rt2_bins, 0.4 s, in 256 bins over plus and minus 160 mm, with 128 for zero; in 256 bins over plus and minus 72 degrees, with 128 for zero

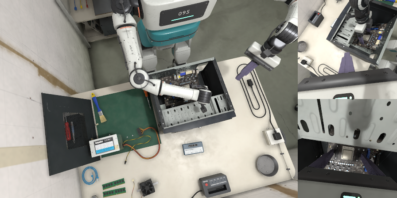R 383 20 803, -40 0 -92, 0 -100 0, 112. L 430 231 1001, 24 -34 -91, -82 -58 0, 0. Base. Camera 609 -260 1802, -22 5 -97, 25 97 -1

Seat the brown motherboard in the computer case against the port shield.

0 131 128 110 128 109 128 51 128 128 128 128 128 128 254 128 128 128
